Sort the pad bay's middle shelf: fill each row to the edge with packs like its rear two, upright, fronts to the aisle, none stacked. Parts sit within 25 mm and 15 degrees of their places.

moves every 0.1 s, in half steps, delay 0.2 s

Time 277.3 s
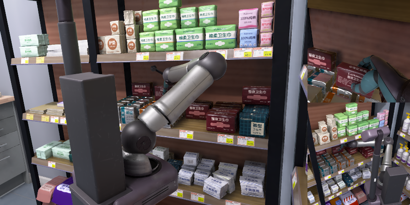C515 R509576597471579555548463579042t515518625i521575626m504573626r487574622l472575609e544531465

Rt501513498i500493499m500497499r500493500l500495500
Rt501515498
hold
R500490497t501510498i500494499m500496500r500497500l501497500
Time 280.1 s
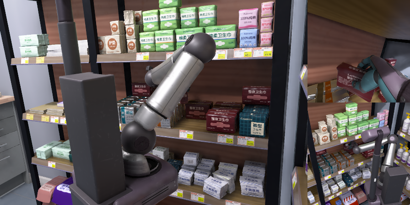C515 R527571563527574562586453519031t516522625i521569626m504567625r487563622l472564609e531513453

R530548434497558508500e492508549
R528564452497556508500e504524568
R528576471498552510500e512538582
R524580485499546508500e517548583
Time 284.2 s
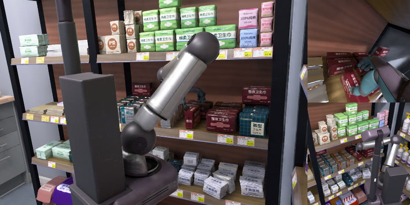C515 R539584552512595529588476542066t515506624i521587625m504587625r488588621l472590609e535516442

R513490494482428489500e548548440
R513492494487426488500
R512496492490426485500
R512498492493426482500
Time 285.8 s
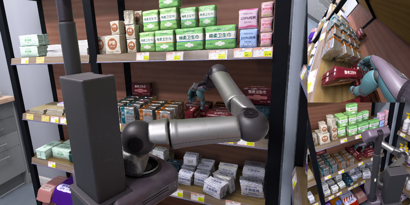C515 R543586547500594535438473574066t515506624i521587625m504587625r488588621l472590609e565576429

R495496494508444491500
R498498494505458493500
R497498497502476496500
R497498497500488497500
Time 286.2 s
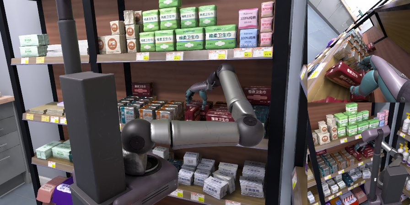C515 R542586547493592538415475547066t515506624i521587625m504587625r488588621l472590609e566582438

hold
hold
hold
hold
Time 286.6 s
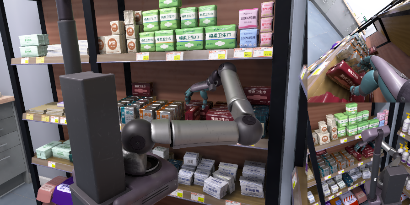C515 R542586546492592537413476542066t515506624i521587625m504587625r488588621l472590609e566582439

hold
hold
R497500500
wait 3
R491504505
R482510510502498499500
R479522513
R482534510t500505500i500494500m500495500r500495500l500494501
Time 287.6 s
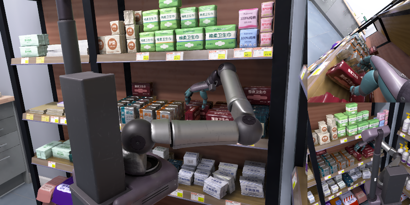C515 R541586547492592537413476542066t515506624i521587625m504587625r488588621l472590609e566582440

R488542505
R493544501t500505500m500495500r500495500l500495500
R497540500t500503500m500499500e499526496
R499534498t500507500i500496500m500498500e499526498
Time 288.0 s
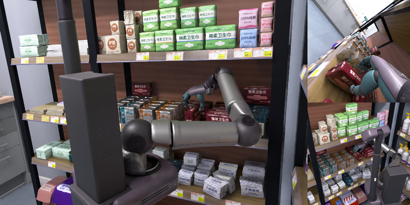C515 R539592549492592538412476541057t515510624i521582625m504583625r488584621l472585610e566585440

R499522498t500502500i500498500m500499500
Rt500499500i500500501
Rt500497500i500502500
Rt500505500i500494500m500494500r500494500l500493500
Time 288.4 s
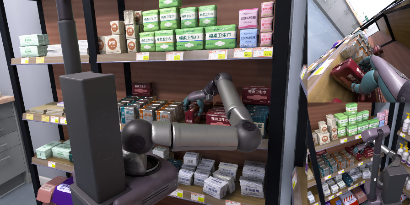C515 R539598549492592538412476541051t515515624i521579625m504581625r488582621l472584609e566588439

Rt500512500i500488500m500488500r500488500l500488500
Rm500488500r500488500l500489500
Rt500504500i500498500m500499500r500494500l500495500
Rt500509498i500496499m500498499r500494500l500495500
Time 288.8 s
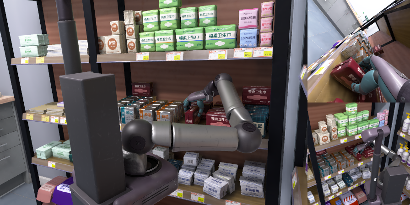C515 R539598549492592538412476541038t515520625i521573626m504574625r488574622l472575609e566588439

Rt501513497i500493498m500497499r500495500
R499496498l500496500
R499486498
R499474498m500498500r500497500l500498500
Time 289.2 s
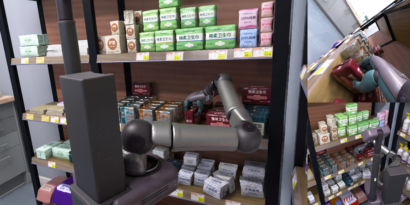C515 R539598549492592538412476541028t516527624i521569625m504570625r488568622l472569609e566588439

R499466498t500507499
R499466498i499495500r500497500
R499474498t500508498i499495499r500497499l500499500
Rt499506499m500498500r500496499l500498500
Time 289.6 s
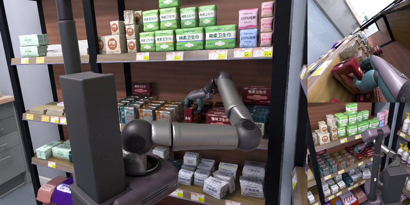C515 R539594549492592538412476541024t516529623i521568625m504568625r488567622l472567609e566585440

Rt499504499i500496499
Rt499502500i500498500m500499500
Rt499502500
Rt499501500l500499500
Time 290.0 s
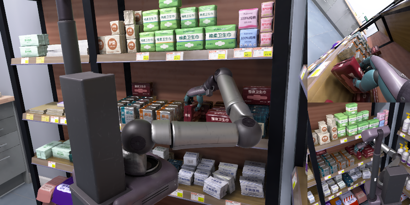C515 R539592549492592538412476541024t516528624i521567625m504567625r487565622l472565609e566584440

Rr500497500
R497498497500504500500
R496496498499514498500t499502499
R493496498499526498500i501498500
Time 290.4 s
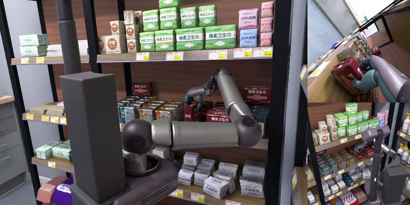C515 R539592549492592538412476541027t516525625i520567625m504567625r487564622l472564609e566584440

R487498498497542497500t499503500e502480459
R487502498496552498500i500499500
R489502499496558498500
R491504502497562497500l500499500
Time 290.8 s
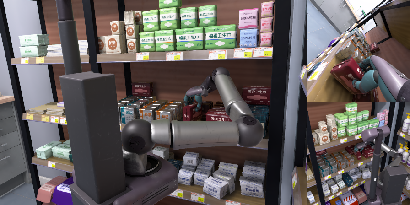C515 R538592549500593537420478556028t516524625i521567626m504567625r487563622l472564609e566580434

R494504505497562497500r500498499e489414462
R496504511500562497500e483404475
R499504517500562497500e478394493
R501502523502562499500e472388508
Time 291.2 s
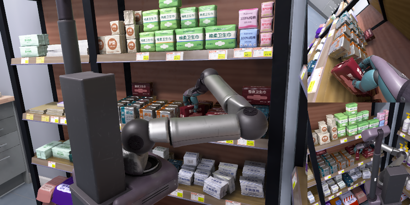C515 R537593549514594532445481581028t516524625i521568626m504567625r487563622l472563609e564567428

R502500524506562500500e469394522
R504498523508562501500e469410532
R503496521513562500500e473428539
R504494520516562500500e480448547
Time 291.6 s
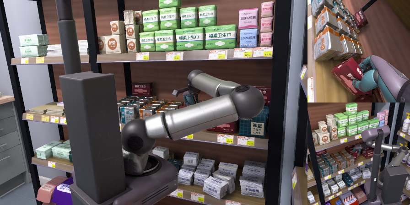C515 R539593553525593526477480595028t516524625i521568626m504567625r487563622l472563609e560549430

R504492520517562498500e483462557
R506492519519558497500e487476564
R504496517517554496500
R506502516515542495500
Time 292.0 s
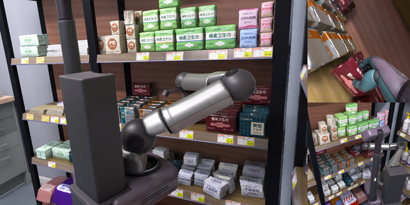C515 R540593557534591522511473596028t516524625i521568626m504567625r487563622l472563609e557542439

R505512515509526498500
R505518512504514499500
R505520509
R502516506t499502500i500499500m500501501r501500500l500502501
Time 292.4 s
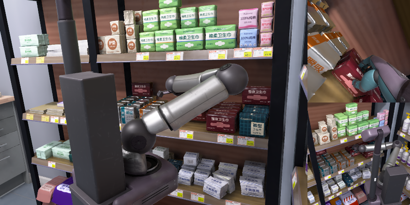C515 R541594560541589520531465588028t516524625i521568626m504567625r487562622l472563609e556541447

Rt499496500i500505500m500507501r500508501l500509501
Rt499490499i500512500m500513500r500514500l501514501
Rt500489499i500513500m500513500r500517499l500516500
Rr500513499l500513499
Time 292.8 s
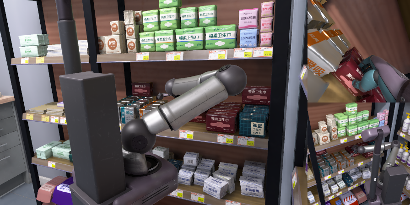C515 R542597561541589520533465588034t515522625i521570626m504570626r487567622l472568610e556542449

Rm500504500
hold
hold
hold
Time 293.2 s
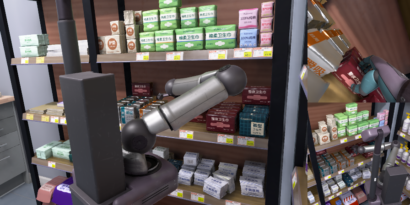C515 R542597561541589520533465588054t515512624i521581626m504581625r487582621l472583609e556542449

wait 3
R500496500
R500488500
R499478498
R497470497
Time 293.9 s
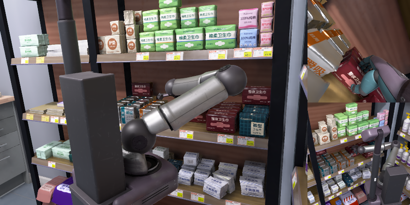C515 R542597561541589520533465588055t515512624i521581626m504582625r487582621l472584609e556542449

R494464500t500495500i500505500m500505500r500505500l500505500
R482464507503498503500t500490500i500510500m500510500r500510500l500509499
R468462517508498506500e496496514
R448460529511498509500l501504499e496502530
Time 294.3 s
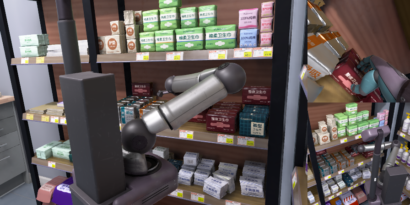C515 R541592561541589520533465588059t515510624i521584626m504584625r487585621l472587609e555539448

R433456539513496512500
R420454551517494514500
R409454560520494517500
R405456571523492517500e485510571
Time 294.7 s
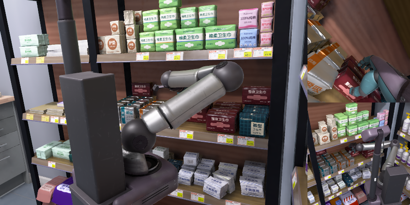C515 R533585567536590526533462586074t515502624i521591626m504592625r487592621l473593608e553539454

R407460575524492519500e483520578
R411466580524490519500e483526581
R412468584524488519500e480528581
R413470586524486519500e477532581
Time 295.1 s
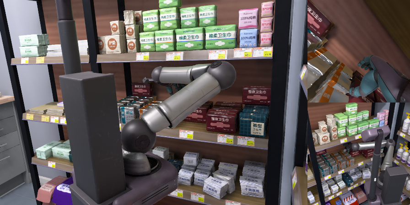C515 R517578580525588539534454582074t515502624i521591626m504592625r487592621l473592608e551541467

R414472587524486519500e473534579
R414472587524486519500e470536579
R414472587521484519500e466536577
R414470587518482521500e462536575
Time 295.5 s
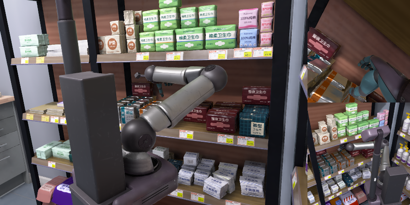C515 R502573596513584552533447578074t515502624i521591626m504592625r487592621l473592608e546546481

R417470588515482521500e458536573
R419470586511484522500e451532572
R422472581508486522500e447530570
R430474571506488522500
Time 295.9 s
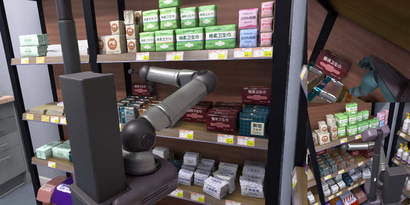C515 R487568612497579561532443576074t515502624i521591626m504592625r487592621l473592608e539551494

R442478561504488517500
R457484545502492514500
R471490530504494510500
R483494514
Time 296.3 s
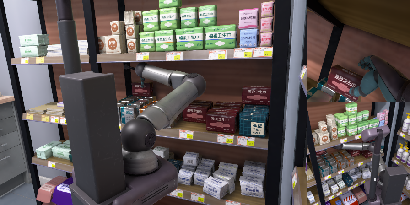C515 R475565625484577562533445577074t515502624i521591626m504592625r487592621l473592608e531554503

hold
R497498500
R499498498500500500500
hold
